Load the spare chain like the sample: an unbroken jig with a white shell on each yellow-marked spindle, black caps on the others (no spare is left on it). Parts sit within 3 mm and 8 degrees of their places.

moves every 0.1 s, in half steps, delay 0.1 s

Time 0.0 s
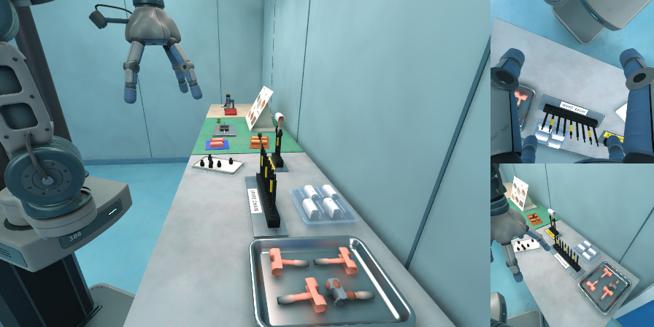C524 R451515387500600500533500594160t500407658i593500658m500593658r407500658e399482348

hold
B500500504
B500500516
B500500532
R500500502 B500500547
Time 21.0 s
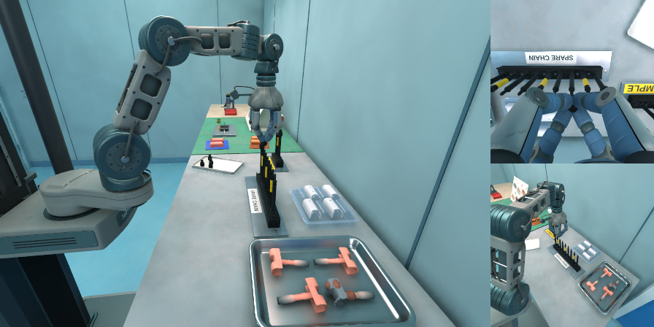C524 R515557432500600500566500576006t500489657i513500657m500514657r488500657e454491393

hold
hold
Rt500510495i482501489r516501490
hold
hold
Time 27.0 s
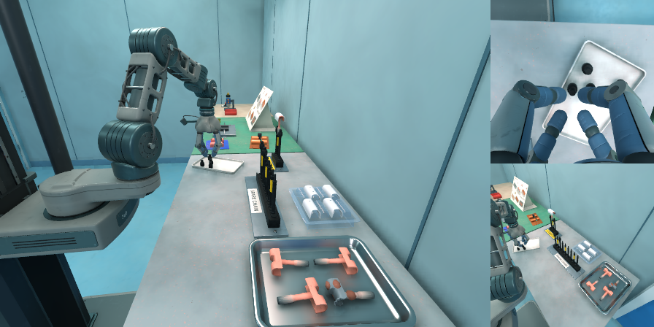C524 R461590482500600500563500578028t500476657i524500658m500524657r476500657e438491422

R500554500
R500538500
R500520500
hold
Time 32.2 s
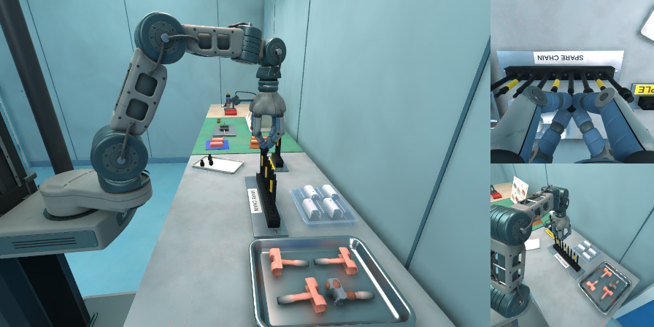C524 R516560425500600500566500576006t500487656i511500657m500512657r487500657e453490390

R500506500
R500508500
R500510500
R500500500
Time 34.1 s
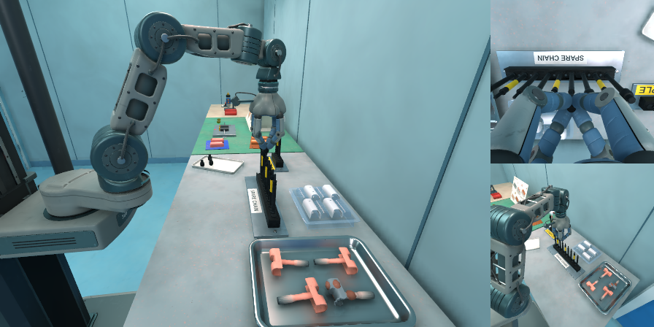C524 R516560425500600500566500576006t500487656i511500657m500512656r487500656e453490389

R500510500
R500512500
R500512500
R500510500
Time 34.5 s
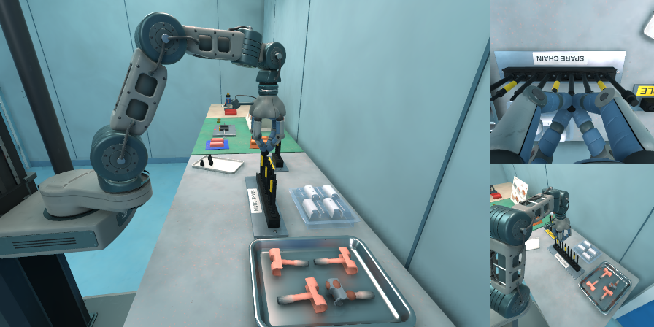C524 R516562425500600500566500576006t500487656i511500657m500512656r487500656e453490389

R500510500t500508496i483499489m499484491r517499490
R500512500
R500512500
hold
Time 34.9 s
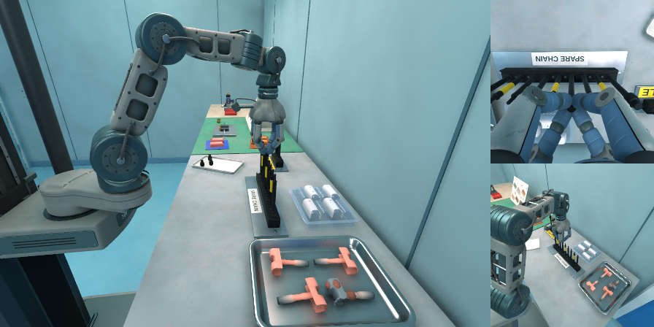C524 R516565425500600500566500576006t500487656i511500657m500512657r487500656e454490390

hold
hold
Rt500504498i491500496m500492496r509500496
Rt500500499i500500501m500499500r501500500
Rt500498500i502500500m500502500r498500500
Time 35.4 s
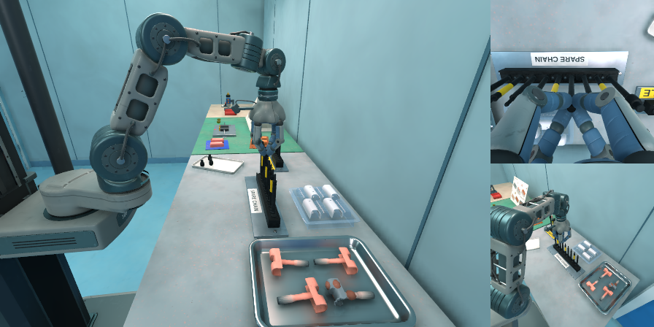C524 R516566425500600500566500576007t500486656i512500657m500512657r486500657e454490390

Rt500496500i504500499m500504499r496500499
Rt500493500i508500499m500508499r493500499
Rt500494501i508500500m500508500r493500500
Rr496500501
Rr498500501
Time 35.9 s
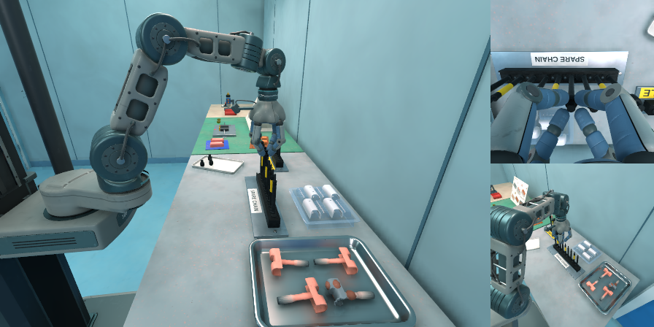C524 R516566425500600500566500576021t500480656i519500657m500519656r480500656e454490390

Rm500501501
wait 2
R500480500t500498500i502500500m500502500r498500500
R498462502
R490456511m500501500
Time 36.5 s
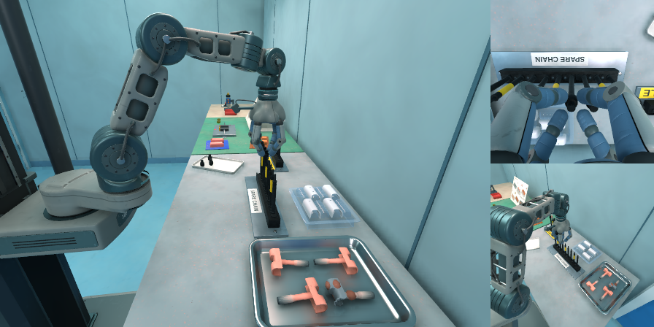C524 R516564425500600500566500575025t500478657i522500657m500523658r478500657e454490390

R477462527500498500500
R457474554500496500500
R435490577500496500500
R423504591498494502500
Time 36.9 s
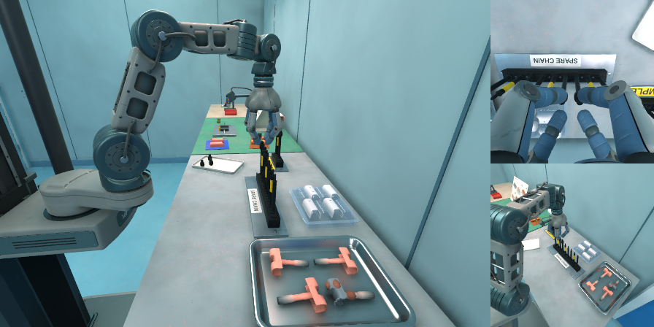C524 R511556430500600501565499576028t500476657i524500657m500524658r476500657e450488391

R420514595500492502500
R420520597500492500500
R420524595500492500500
R420528595500492500500
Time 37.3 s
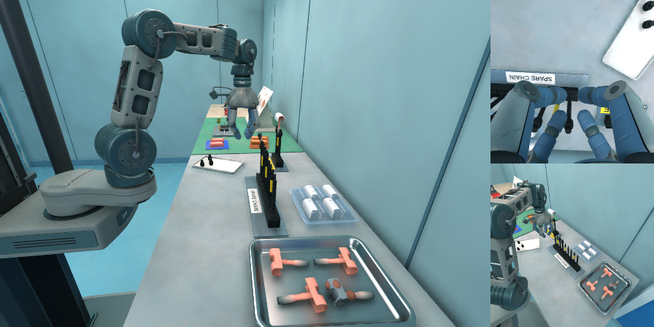C524 R495559450500600500561500579028t500476657i524500657m500524658r476500657e444487399

R422534595502494500500
R422538593502494500500
R425540591500492502500
R425546589500492502500
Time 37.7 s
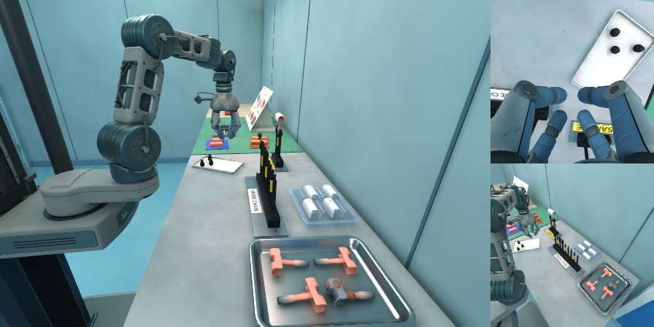C524 R478566469501600500557500582028t500476657i524500657m500524658r476500657e440487409

R428552586502494500500
R438558573502496500500
R455560556
R477552531e501518531
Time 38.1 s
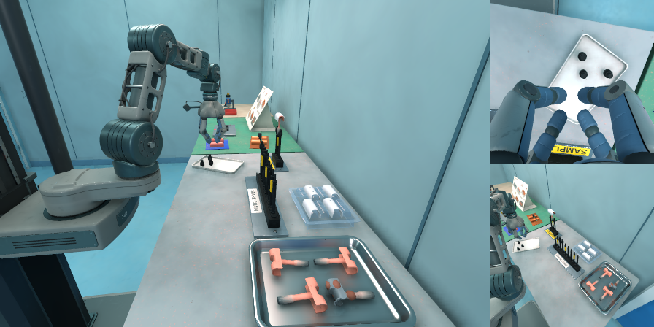C524 R463576487500600500553500585028t500476657i524500657m500524658r476500657e438490423

R491538509e504514511
R500520498
hold
hold
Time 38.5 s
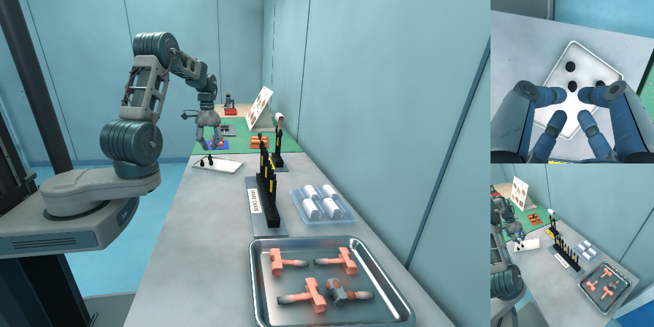C524 R460585491500600500553500585028t500476657i524500657m500524658r476500657e438493427

hold
hold
R500500500
R500510500
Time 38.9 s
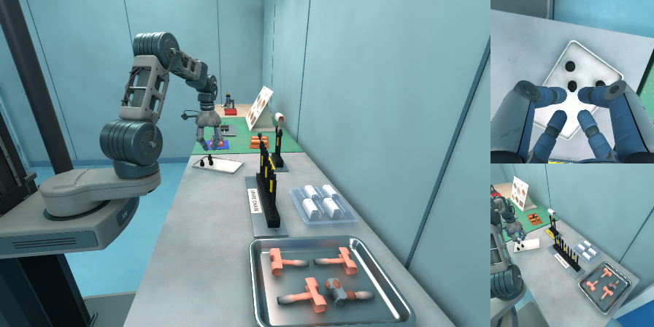C524 R460585491500600500553500585028t500476657i524500657m500524658r476500657e438493427

R500528500
R500546500
R502558500
R502558500
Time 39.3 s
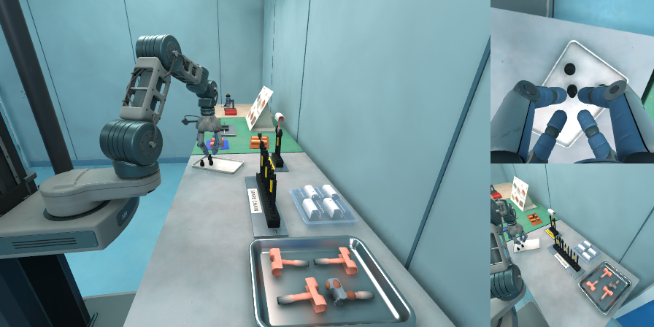C524 R460592491500600500553500585028t500476657i524500657m500524658r476500657e439495429

R500548500
R500530500
hold
hold
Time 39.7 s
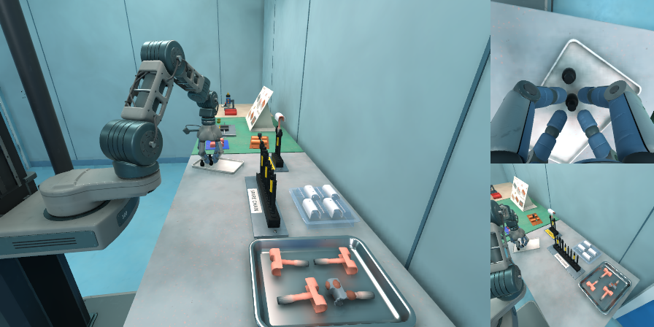C524 R460601491500600500553500585028t500476657i524500657m500524658r476500657e440498433

hold
Rt500504500i495500500m500495500r504500500
hold
Rt500504500m500495500r504500500
Rt500504500i495500500m500495500r505500500
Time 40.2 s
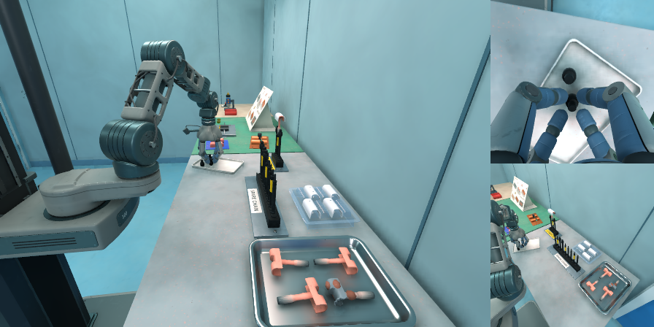C524 R460600491500600500553500585022t500479657i521500657m500520658r479500657e440498432

Rt500504500i495500500m500495500
Rt500504500i495500500m500494500r505500500
Rt500504500i495500500m500494500r505500500
Rt500505500i495500500m500494500r505500500
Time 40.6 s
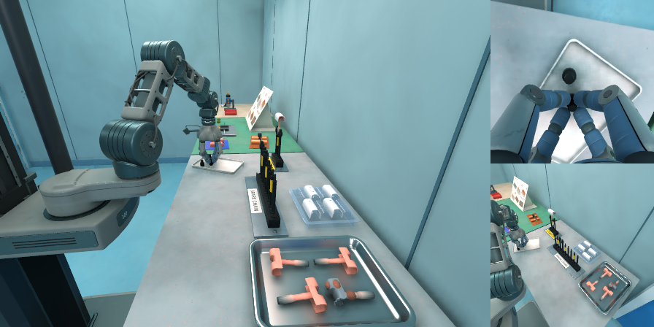C524 R460600491500600500553500585012t500484657i515500657m500515658r483500657e440498432

Rt500499500i500500499m500500499r502500500
Rt500504497i493500496m500492495r506500496
Rt500509495i486500492m500485491r513500492
Rt500511495i484500492m500483491r515500492
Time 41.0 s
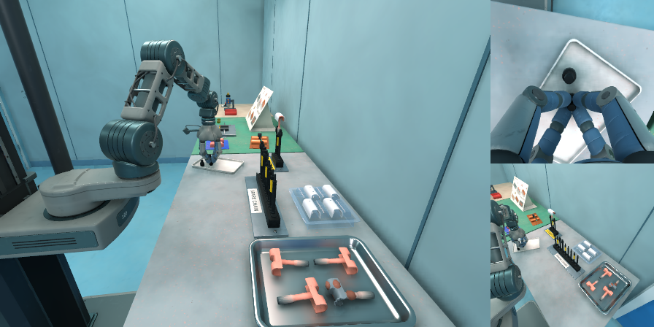C524 R460600491500600500553500585009t500485657i514500657m500513658r486500658e440498432

hold
Rt500509495
hold
hold
